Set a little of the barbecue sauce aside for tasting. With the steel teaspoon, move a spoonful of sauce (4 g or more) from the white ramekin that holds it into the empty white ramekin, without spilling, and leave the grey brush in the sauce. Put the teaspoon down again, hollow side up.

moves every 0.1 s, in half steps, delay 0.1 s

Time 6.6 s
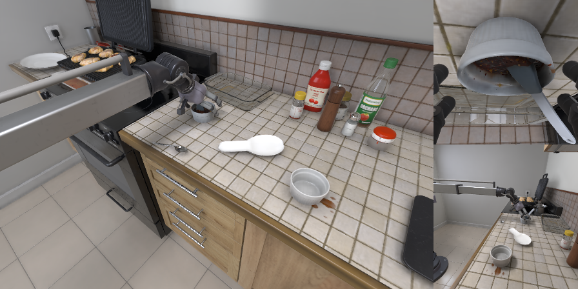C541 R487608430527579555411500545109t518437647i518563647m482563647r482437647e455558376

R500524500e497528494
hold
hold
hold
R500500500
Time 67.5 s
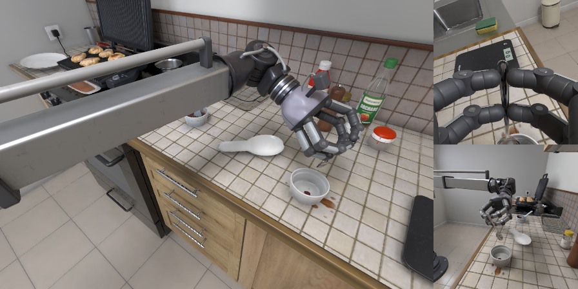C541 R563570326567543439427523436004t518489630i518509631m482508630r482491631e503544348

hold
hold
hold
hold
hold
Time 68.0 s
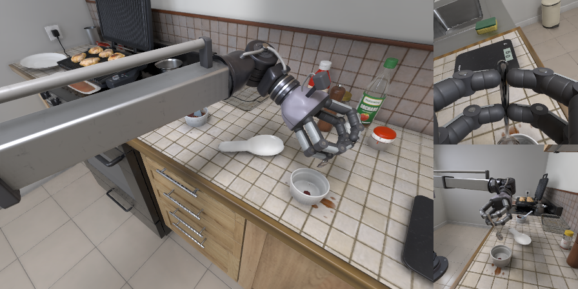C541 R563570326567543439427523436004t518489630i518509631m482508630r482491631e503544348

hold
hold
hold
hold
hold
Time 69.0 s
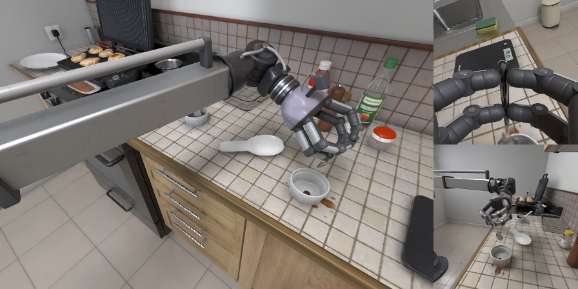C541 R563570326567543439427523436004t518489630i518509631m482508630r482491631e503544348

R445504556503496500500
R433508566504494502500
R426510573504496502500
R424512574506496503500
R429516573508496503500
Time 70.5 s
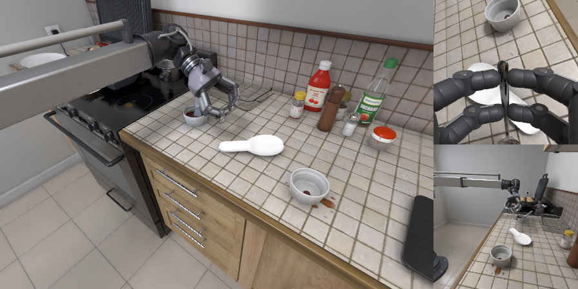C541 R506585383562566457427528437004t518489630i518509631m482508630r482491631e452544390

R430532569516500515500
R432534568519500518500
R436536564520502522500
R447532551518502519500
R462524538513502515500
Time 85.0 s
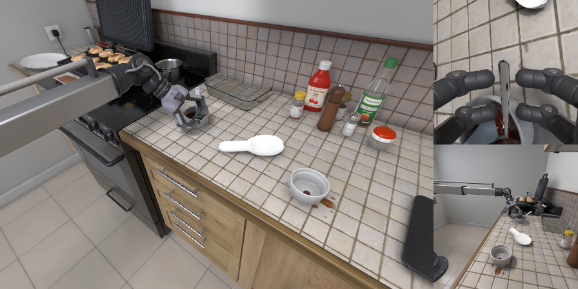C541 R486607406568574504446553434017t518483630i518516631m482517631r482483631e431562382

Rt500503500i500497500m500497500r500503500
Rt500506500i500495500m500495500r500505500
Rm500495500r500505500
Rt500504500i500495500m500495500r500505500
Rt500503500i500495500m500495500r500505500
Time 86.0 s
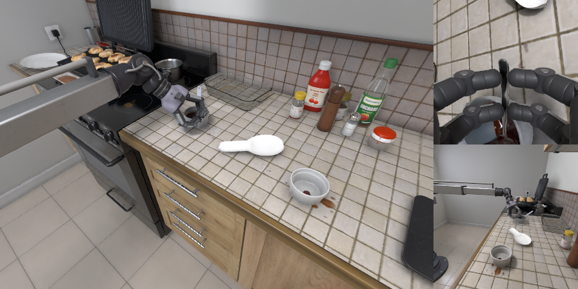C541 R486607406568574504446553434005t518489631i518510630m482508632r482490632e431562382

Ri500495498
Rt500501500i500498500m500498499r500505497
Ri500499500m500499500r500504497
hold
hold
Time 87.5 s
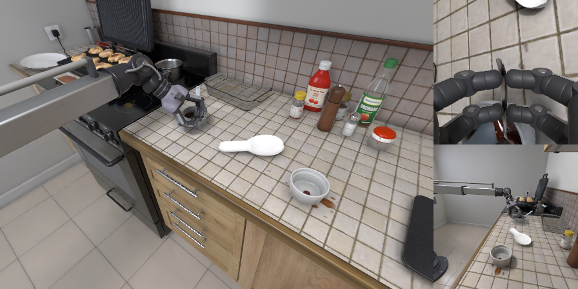C541 R486607406568574504446553434001t518490629i518508629m482508630r482490631e431562382

Rt500494500i500507500m500507500r500493499
Rt500494501i500508501m500508501
hold
Ri500504501m500504501
hold
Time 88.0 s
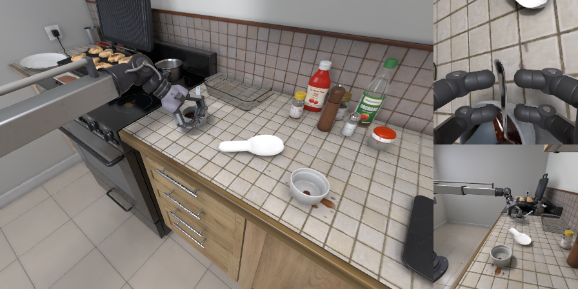C541 R486607406568574504446553434017t518483630i518517630m482516630r482483630e431562382

hold
Rm500501500
hold
hold
hold
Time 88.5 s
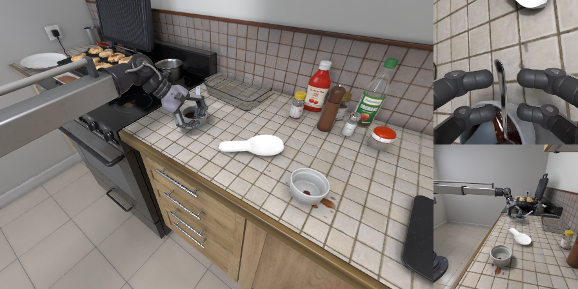C541 R486607406568574504446553434019t518482630i518518630m482518631r482482630e431562382

hold
hold
hold
hold
R499482499508492488500
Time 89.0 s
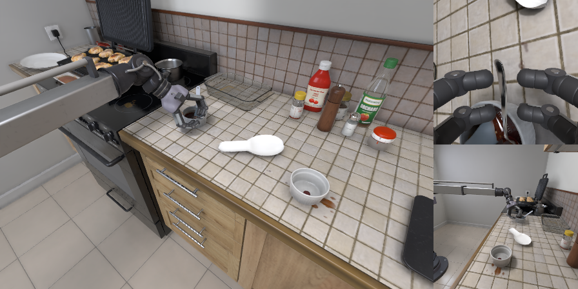C541 R486607406568574504446553434019t518482630i518518630m482518631r482482630e431562382

R497464497514486477500t500502499i500497499m500496499r500503499
R496456493517484474500t500502500i500498500m500498500r500502500
R497454494517482474500t500502499i500498499m500497499r500502499
R497450494518482472500t500500501i500500501m500500501r500500501
R497446494518482472500
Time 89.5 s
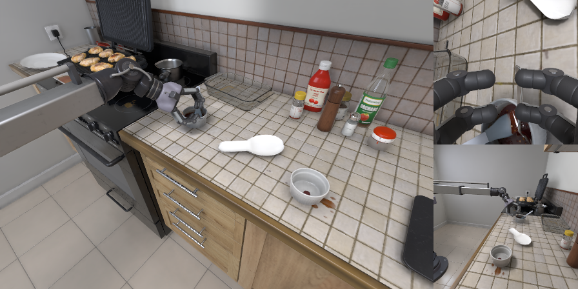C541 R485596405579556522468570436015t518484630i518516630m482516630r482484630e423562369

R499444496517482471500
R499442496517482471500
R497440494517484471500
R497442494517484474500
R499464499511490485500
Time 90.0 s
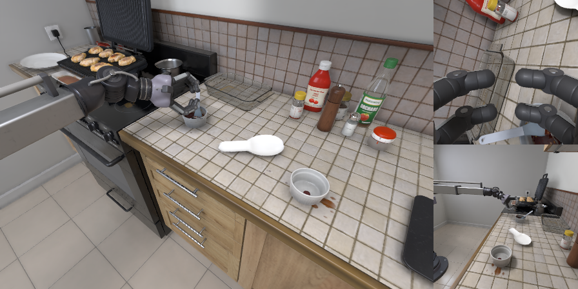C541 R485582404585533541495583444016t518484631i518516631m482516631r482484631e419562358

hold
hold
hold
hold
R499508499e500510497
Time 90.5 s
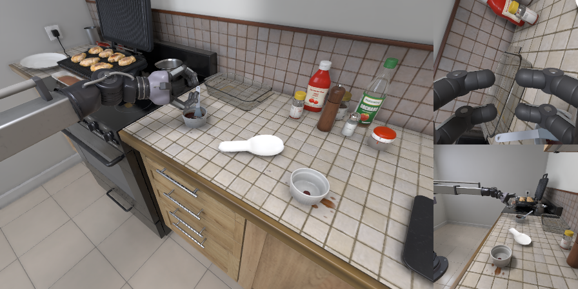C541 R485577404585525546503586448016t518484631i518516631m482516631r482484631e419562355

R500522500e500524497
R500536500e501536499
R500550500e501542499
R500556500e503544500
R500554500e503544500
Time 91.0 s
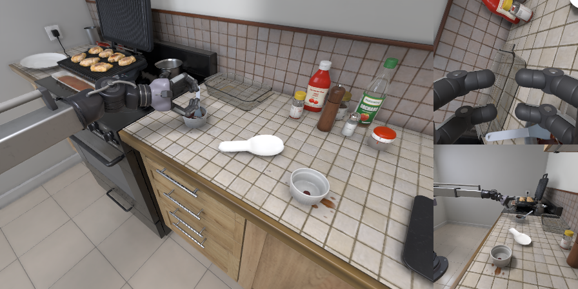C541 R485584404585526546502585448016t518484631i518516631m482516631r482484631e419568355

R500550500502500496500e501544499
R500550500e501544499
R500548500e500544500
R500550500e500544500
R500544500e500544500
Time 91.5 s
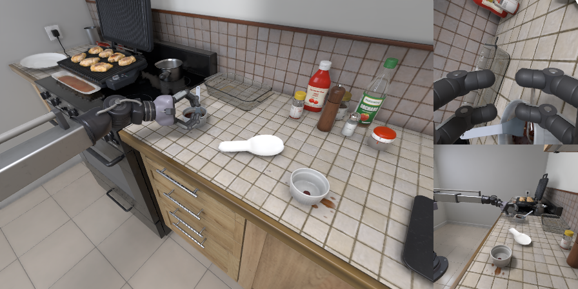C541 R485597404585526546502585448016t518484631i518516631m482516631r482484631e419581355

R500532500e499540499
R500516500
hold
R500498500
hold
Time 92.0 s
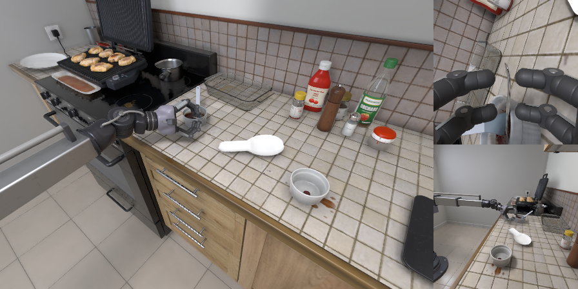C541 R485604404585525546503586448016t518484631i518516631m482516631r482484631e419589355

hold
R507504505499498501500
R515510508497498503500
R517510509498498504500
R514508509498498504500
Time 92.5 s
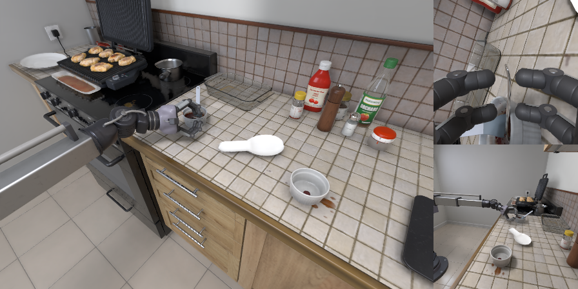C541 R487605405585527546502585447016t518484631i518516631m482516631r482484631e422589356

R511506506
R508504503
hold
hold
hold
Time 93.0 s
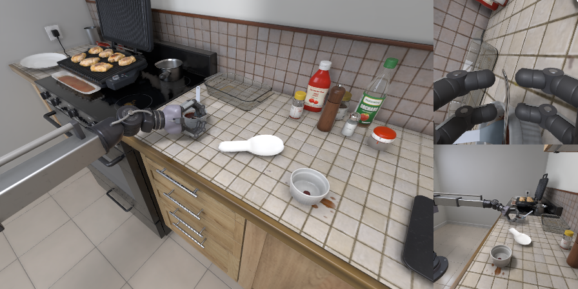C541 R489606407584528547501585447016t518484631i518516631m482516631r482484631e423589357

hold
Rt500503500i500497500m500497500r500503500
Rt500505500i500495500m500494500r500505500
Ri500495500r500505500
Rt500504500i500495500m500494500r500505500
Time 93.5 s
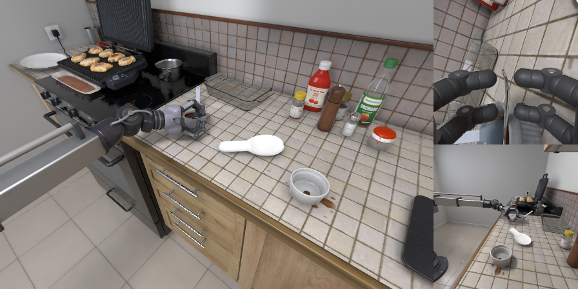C541 R489606407584528547501585447010t518487631i518513631m482513631r482487631e423589357

Rt500504500i500495500m500494500r500505500
Ri500495500m500494500r500505500
Rt500504500i500495500r500505500
Rt500500499i500499499m500498499r500501499
Rt500502498i500497498m500496497r500504497
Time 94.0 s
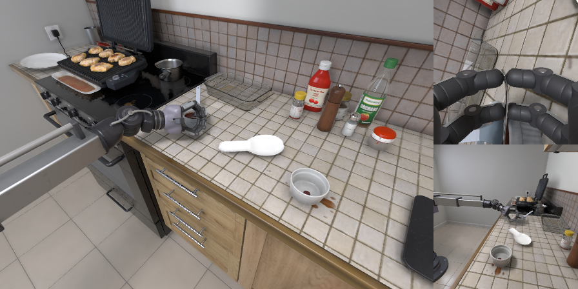C541 R489606407584528547501585447001t518491631i518508631m482507632r482491632e423589357

Rt500503496i500494495m500492494r500507494
Rt500504497i500493496r500508495
hold
Ri500495497m500493496
hold
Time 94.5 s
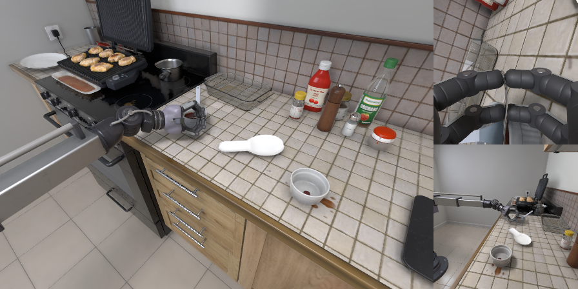C541 R489606407584528547501585447000t518492630i518506630m482506630r482492630e423589357

hold
R503492494521498508500t500505498i500493496m500491495r500509495
R509478489545496513500i500492496r500510495
R509462486556496514500t500505497m500490494
R508452490559498511500
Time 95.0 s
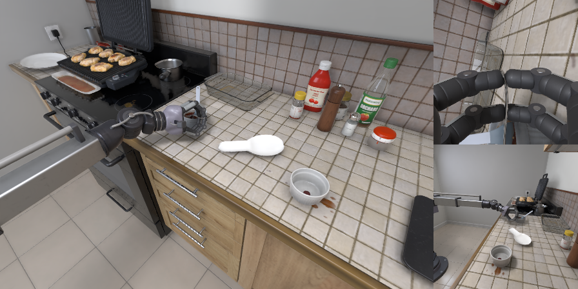C541 R490604405582525552497592461000t518492630i518506630m482506630r482493630e425589353

R505448493555500507500
R504448496549502504500
R500464500531502501500
R499486501513500499500
R500496500
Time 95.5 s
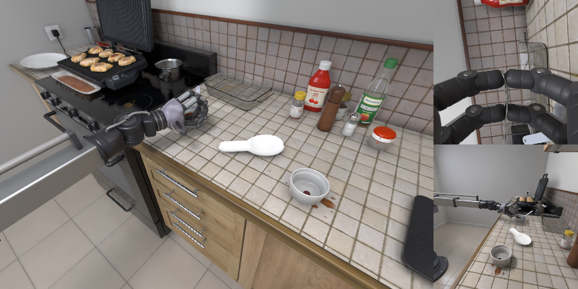C541 R491591404581505559491600504000t518492630i518506630m482506630r482493630e427589348

hold
hold
hold
hold
hold
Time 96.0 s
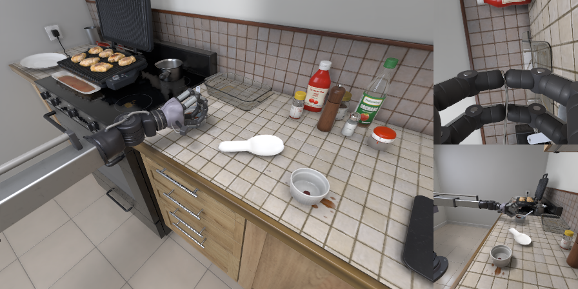C541 R491591404580504559492600505000t518492630i518506630m482506630r482493630e427589347

hold
hold
hold
hold
hold
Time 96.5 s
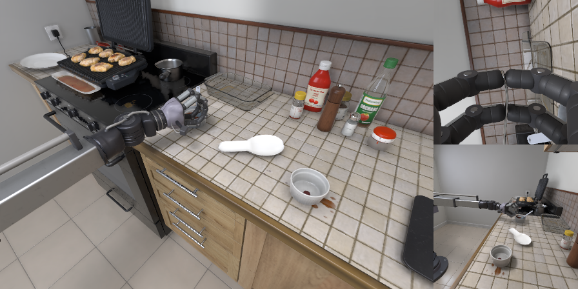C541 R491591404580504559492600505000t518492630i518506630m482506630r482493630e427589347

R512502484501502501500
R528502466501504501500
R546502444501508501500
R558502430503510503500
R563502424503512503500
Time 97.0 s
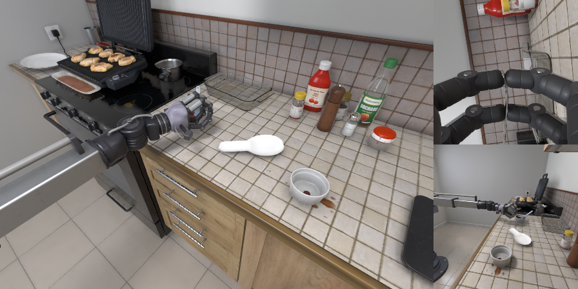C541 R496591397582504557491599506000t518493630i518506630m482506630r482493630e431589343

R564502422501512501500
R564502422501512501500
R564502422501512501500
R561502425501512501500
R564502422501512501500
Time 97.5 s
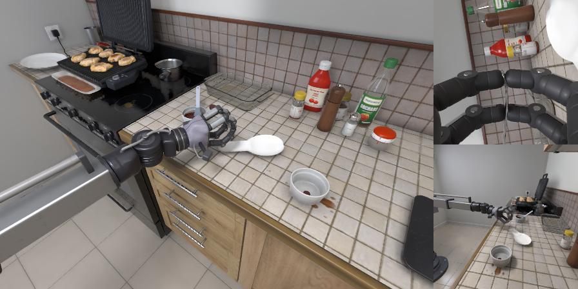C541 R514592376588505548490599509000t518493630i518506630m482506630r482493630e443589328

R564502422501512501500
R563500424500512500500
R564500422500512500500
R563500424500510500500
R561500425500512500500
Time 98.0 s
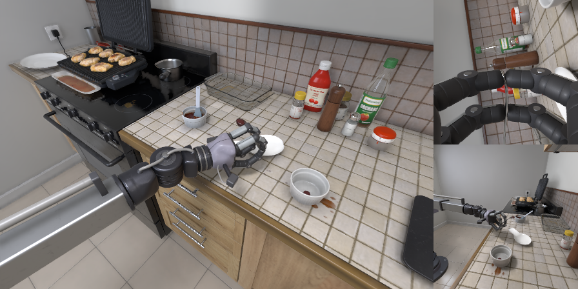C541 R532592354592505538490599511000t518493630i518506630m482506630r482493630e456589314

R564500422500512500500
R566500424500512500500
R564500425500512500500
R561500425500512500500
R563500424499512499500
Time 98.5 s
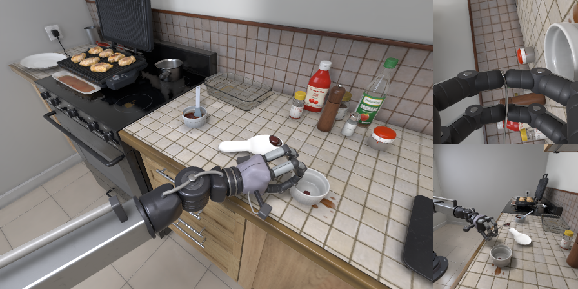C541 R549592333596505528491599512000t518493630i518506630m482506630r482493630e470589301

R566500421490512498500t500504498m500490495r500510494
R560500429480510496500
R548500443468508494500
R531498463457506491500
R513496491452504489500
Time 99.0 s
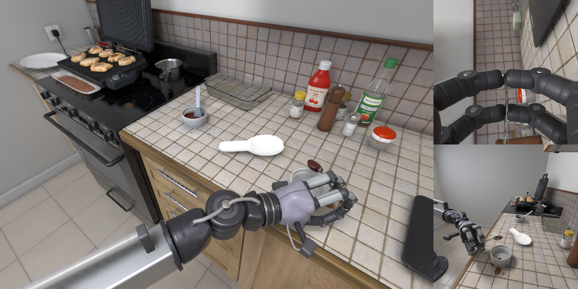C541 R566592312598505517496600494000t518492630i518506630m482506630r482493630e485589289

R503494506448502488500
R496492517448498488500
R496490522450496486500
R496488528448496485500
R496488531450496486500
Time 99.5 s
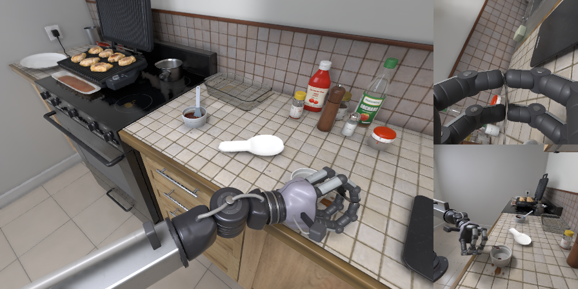C541 R567590315599502516507585448000t518492630i518506630m482506630r482493630e484589293

R494490532450496486500
R494494535450494486500
R492496542448494488500
R492498542452496489500
R493500536459496491500
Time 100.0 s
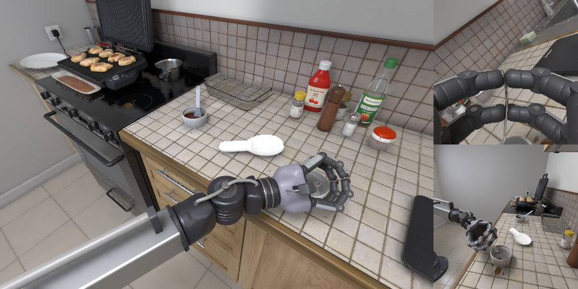C541 R565588324598499520518554417000t518492630i518506630m482506630r482493630e484589298

R498502524472498493500
R498502513486500497500
hold
R500498500
hold
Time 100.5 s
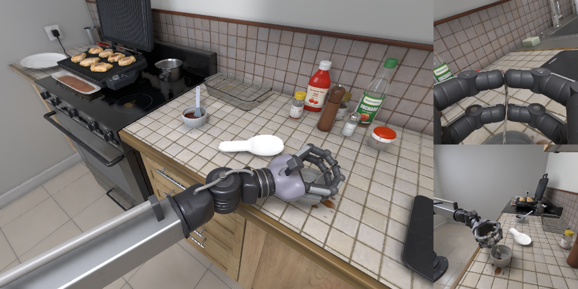C541 R564588330598498522521532408000t518492630i518506630m482506630r482493630e483589303

hold
hold
R500500500499500501500
hold
hold
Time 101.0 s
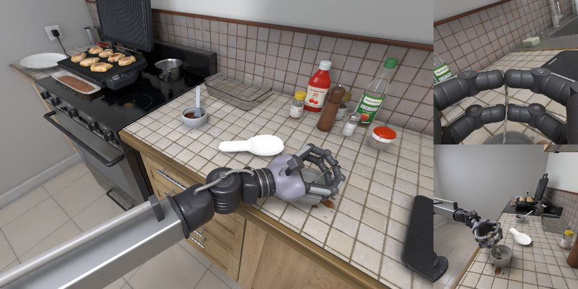C541 R564588330598498522521532408000t518492630i518506630m482506630r482493630e483589303

hold
hold
hold
hold
hold
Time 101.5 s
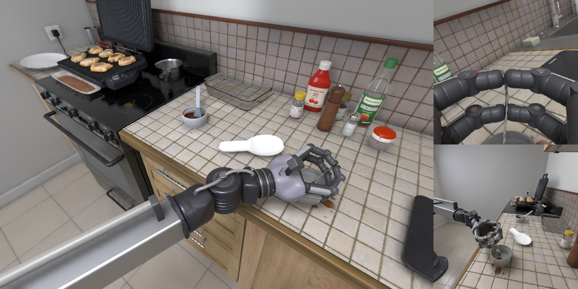C541 R564588330598498522521532408000t518492630i518506630m482506630r482493630e483589303

R500498497503500500500
R501498486515500505500
R503498470532502509500
R506500454552504512500
R510506445566506516500
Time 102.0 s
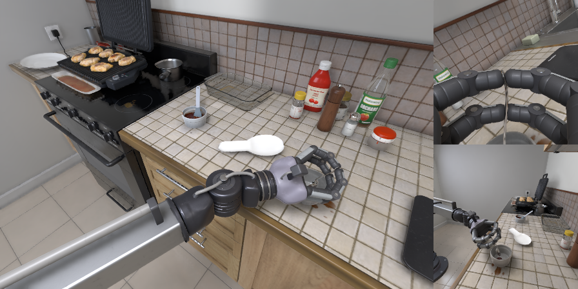C541 R565588326598499521518549415000t518492630i518506630m482506630r482493630e484588298

R510510445573506517500
R506514454571508519500
R506516462574506519500
R504514472573504517500
R502510482574502516500
